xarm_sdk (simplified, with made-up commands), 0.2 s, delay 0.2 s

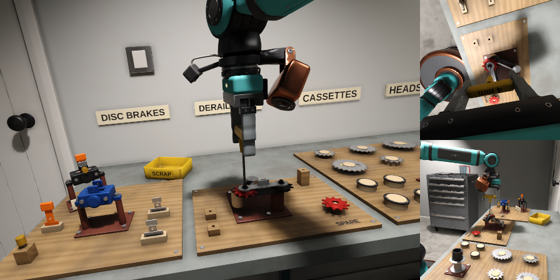R 534 68 989, 0 0 -100, 96 -27 0, 75. Camera 175 264 1108, 91 -33 -26, -36 -93 -8
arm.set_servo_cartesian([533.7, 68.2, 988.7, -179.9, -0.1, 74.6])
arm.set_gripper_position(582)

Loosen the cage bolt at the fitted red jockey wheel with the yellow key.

arm.set_servo_cartesian([533.6, 68.3, 986.6, -179.8, -0.1, 134.9])
arm.set_gripper_position(505)
